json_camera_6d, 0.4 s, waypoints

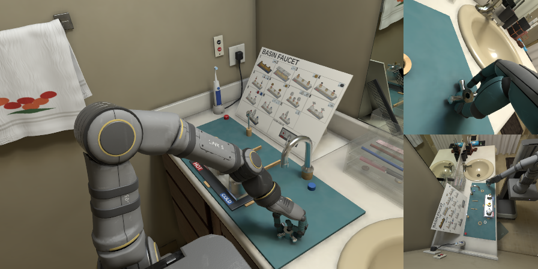R 215 235 707, 11 83 54, 89 16 -43, 21, tips 13 16 105, 12 63 105, 5 37 62. Base. Camera 630, -11 -83 -54
{"arm": {"position": [0.215, 0.235, 0.707], "rotation": [0.440, -0.531, 0.724, 0.891, 0.157, -0.426], "gripper": 0.021, "thumb": [0.013, 0.016, 0.105], "index": [0.012, 0.063, 0.105], "middle": [0.005, 0.037, 0.062]}, "base": [0.000, 0.000, 0.000]}

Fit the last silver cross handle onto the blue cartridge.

{"arm": {"position": [0.215, 0.236, 0.708], "rotation": [0.441, -0.532, 0.723, 0.890, 0.159, -0.427], "gripper": 0.014, "thumb": [0.013, 0.021, 0.105], "index": [0.012, 0.057, 0.105], "middle": [0.005, 0.036, 0.062]}, "base": [0.000, 0.000, 0.000]}
